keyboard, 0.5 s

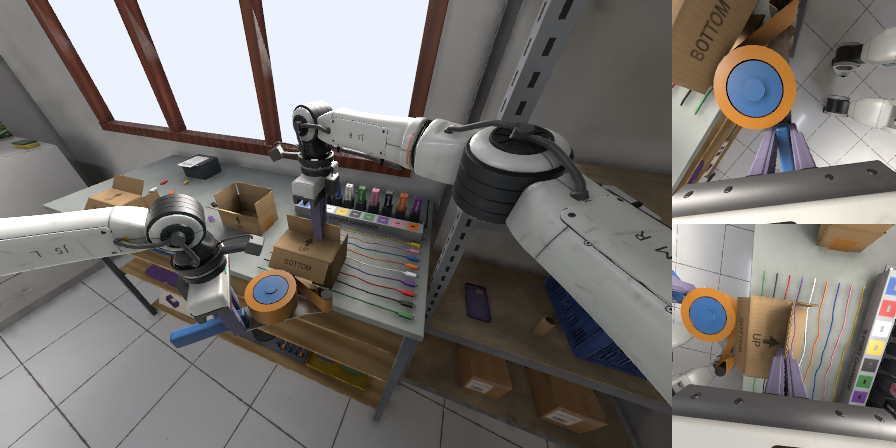R -40 359 428, 0 100 0, 36 0 93, 2. L -201 439 240, 4 100 1, 38 -1 -92, 22. Base. Head -7 38. Camera 480, 0 61 79, 100 0 0

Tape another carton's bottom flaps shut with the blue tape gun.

R> a1 x2 L> a29 r2 w14 q9 x22
